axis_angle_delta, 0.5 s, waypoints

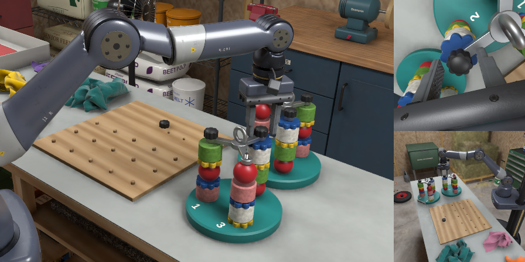R 679 -83 206, -1 0 -100, -98 18 1, 46. Base. Camera 49 -909 719, 43 78 -45, 88 -47 4

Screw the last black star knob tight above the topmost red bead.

position: -0.1 1.5 3.2; rotation: -0.07 -0.02 1.00 7.2
base: 0.0 0.0 0.0
